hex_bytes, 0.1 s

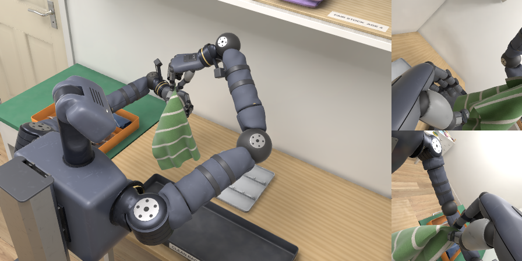R -31 746 1144, -26 95 16, -96 -26 -4, 0, tips 15 39 125, 16 53 126, 6 45 62, -10 43 56, -22 42 51. L -22 912 1257, -2 4 -100, -100 -1 2, 31, tips 15 -24 124, 21 -70 125, 4 -70 125, -13 -70 122, -28 -73 109. Camera 1183, 3 62 78, 100 -5 0

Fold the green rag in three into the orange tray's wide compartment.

7FF800800800800800FF88008008008008008008008008008008008008008008008178178158D681080FAE0800800800800800800800800800800800800800800800
